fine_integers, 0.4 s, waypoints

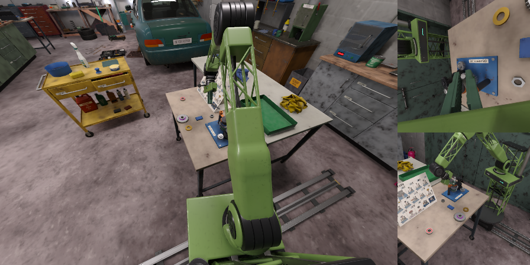R 775 25 200, -71 9 -69, 67 36 -65, 10. Base. Camera 17 186 793, 65 -7 -76, -11 -99 0
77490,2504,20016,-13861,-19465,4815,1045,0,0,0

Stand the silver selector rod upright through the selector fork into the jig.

76432,-596,24191,-11793,-18338,-903,0,-8,25,1
